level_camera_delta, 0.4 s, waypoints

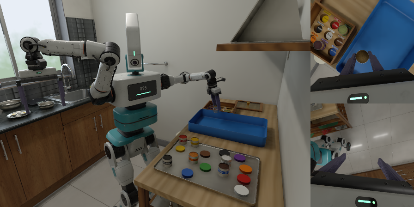R -486 255 757, 0 100 0, -79 0 -61, 128. L 449 482 1297, 27 96 4, 20 -1 -98, 49. Base. Camera 614, -1 32 95, 100 3 0

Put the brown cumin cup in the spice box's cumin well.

R500500500500500500500 L558514649500483499494 B500500500
